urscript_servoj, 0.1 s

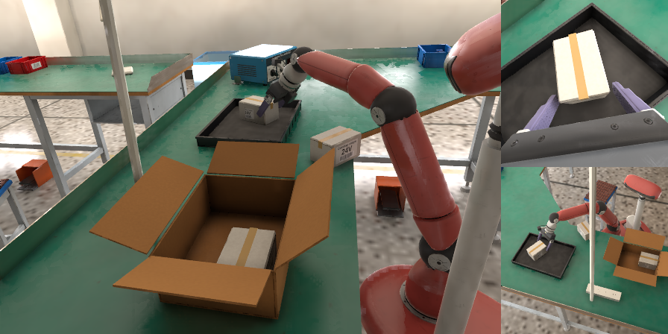R joints -20 22 -26 66 23 58 -22, 701 68 56, 59 17 -79, 27 -96 0, 100. Torso joints 187. Camera -290 742 475, 76 -44 -47, -53 -84 -7
servoj([-0.3533, 0.3787, -0.4516, 1.1557, 0.4024, 1.0195, -0.3907])
rq_move(24)
set_torso([0.187])

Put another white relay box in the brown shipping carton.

servoj([-0.3261, 0.4532, -0.4558, 1.0015, 0.3890, 1.1890, -0.3529])
